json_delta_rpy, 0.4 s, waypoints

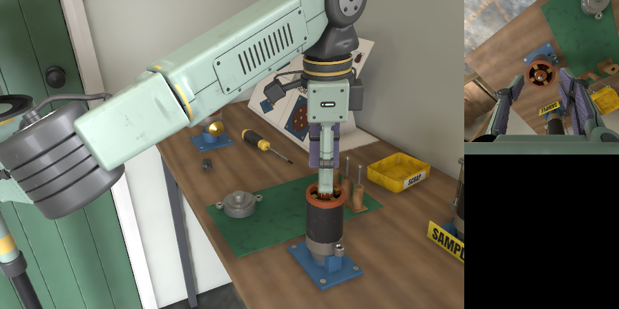R 708 -222 182, 0 0 -100, 42 91 0, 61. Base. Camera 457 -702 497, 20 86 -47, 96 -27 -9

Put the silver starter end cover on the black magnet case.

{"arm": {"position": {"x": -29.9, "y": 66.8, "z": 9.2}, "rotation": {"roll": -0.1, "pitch": 0.0, "yaw": -0.1}, "grip": 0.30}}
